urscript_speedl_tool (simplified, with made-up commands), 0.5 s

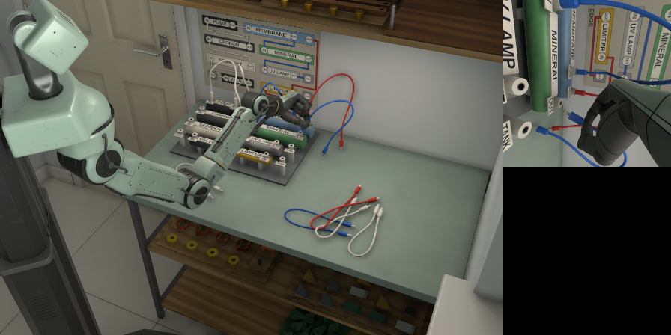R 155 1110 1533, 80 59 -9, 11 1 99, 0, tips 23 47 129, 25 62 130, 8 54 76, -14 52 67. Base. Camera 1249, -3 65 76, 100 4 0

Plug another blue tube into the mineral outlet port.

speedl(in_tool([0.005, 0.029, -0.003, 0.01, 0.00, 0.00]), a=5)
rq_move(255)
set_thumb([-0.004, -0.024, 0.018])
set_index([-0.006, 0.022, 0.018])
set_middle([0.000, 0.001, -0.004])
set_ring([0.000, 0.000, -0.002])
set_base([0.000, 0.000, 0.000])
